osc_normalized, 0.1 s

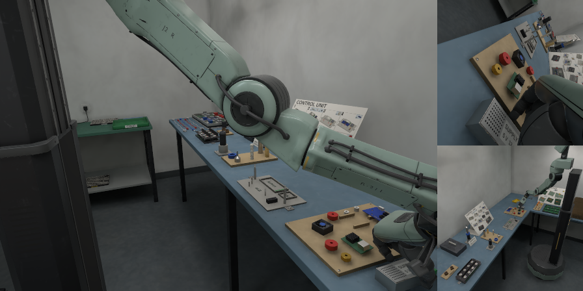R 608 -266 827, 40 3 -91, -8 100 0, 41, tips 19 15 149, 19 97 150, 8 53 90, -14 48 80. Base. Camera 121 -662 1255, 22 93 -27, 97 -25 -5

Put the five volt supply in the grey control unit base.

[0.000, 0.000, 0.000, 0.000, 0.000, 0.000, 0.41, 0.000, 0.006, 0.000, 0.000, -0.006, 0.000, 0.000, 0.000, 0.000, 0.000, 0.000, 0.000, 0.000, 0.000, 0.000]
